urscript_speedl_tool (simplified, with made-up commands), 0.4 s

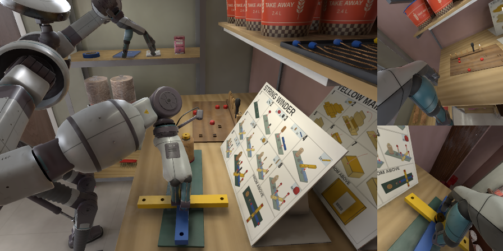R -32 453 442, 1 100 0, 16 0 -99, 22, tips 24 29 133, 25 88 135, 9 54 93. L -248 203 1147, 0 100 0, -91 0 -41, 119, tips 21 14 152, 30 -130 154, 6 -130 154. Camera 1406, -1 47 88, 100 2 0

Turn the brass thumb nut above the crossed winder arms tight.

right: speedl(in_tool([0.000, 0.001, -0.056, 0.00, 0.00, 0.00]), a=5)
right: rq_move(209)
right: set_thumb([0.000, 0.000, 0.000])
right: set_index([0.000, 0.000, 0.000])
right: set_middle([0.000, 0.000, 0.000])
left: speedl(in_tool([0.000, 0.000, 0.000, 0.00, 0.00, 0.00]), a=5)
left: rq_move(0)
left: set_thumb([0.000, 0.000, 0.000])
left: set_index([0.000, 0.000, 0.000])
left: set_middle([0.000, 0.000, 0.000])
